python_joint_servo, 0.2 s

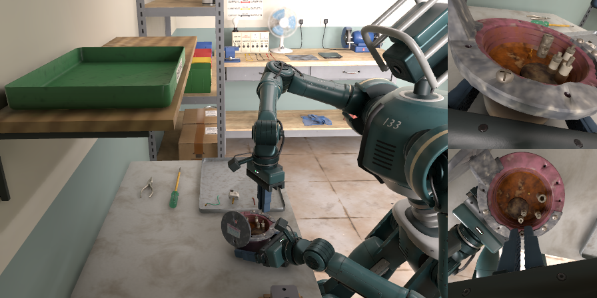R joints 108 9 -107 94 -72 75 55, 417 26 137, 0 0 -100, 42 -91 -1, 7. L joints 1 26 -33 116 -151 28 -5, 449 35 24, 70 -65 -29, -68 -74 2, 99. Torso joints 352. Base. Camera 568 956 703, -5 -92 -39, -100 5 -1
right.servo_j([1.884, 0.156, -1.874, 1.633, -1.265, 1.307, 0.958])
right.gripper.move(0.007)
left.servo_j([0.012, 0.455, -0.569, 2.031, -2.641, 0.494, -0.091])
left.gripper.move(0.099)
torso.move(0.352)
base.move(0.000, 0.000, 0.000)

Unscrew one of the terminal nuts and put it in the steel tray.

right.servo_j([1.894, 0.206, -1.876, 1.693, -1.272, 1.304, 0.949])
right.gripper.move(0.000)
left.servo_j([0.011, 0.454, -0.569, 2.032, -2.644, 0.496, -0.091])
left.gripper.move(0.089)
